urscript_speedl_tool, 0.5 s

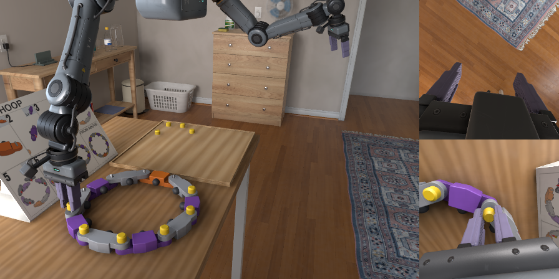R -341 507 743, 0 100 0, -92 0 39, 21. L 590 246 1590, 31 94 16, 18 11 -98, 94. Base. Camera 561, 1 40 92, 100 -2 0

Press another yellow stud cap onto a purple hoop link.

speedl(in_tool([0.000, 0.000, 0.024, 0.00, 0.00, 0.00]), a=5) # right
rq_move(255) # right
speedl(in_tool([0.000, 0.000, 0.000, 0.00, 0.00, 0.00]), a=5) # left
rq_move(0) # left
set_base([0.000, 0.000, 0.000])
